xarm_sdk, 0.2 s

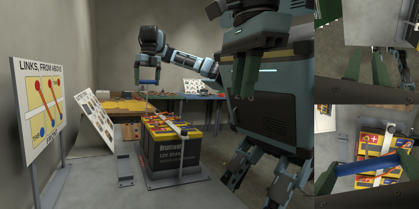R 489 -266 321, 0 -1 -100, -98 -20 0, 99. L 470 176 334, -1 0 -100, -34 -94 1, 20. Base. Camera 751 364 352, -44 -88 -19, -90 44 5
right.set_servo_cartesian([489.4, -266.0, 320.7, 179.8, -0.4, -78.2])
right.set_gripper_position(766)
left.set_servo_cartesian([470.4, 176.4, 334.3, 179.7, 0.3, -20.0])
left.set_gripper_position(153)
base.move(0.0, 0.0, 0.0)

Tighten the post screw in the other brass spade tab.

right.set_servo_cartesian([489.4, -266.0, 323.2, 179.8, -0.4, -83.7])
right.set_gripper_position(689)
left.set_servo_cartesian([470.4, 176.0, 333.7, 179.7, 0.3, -20.1])
base.move(0.1, 0.0, 0.0)
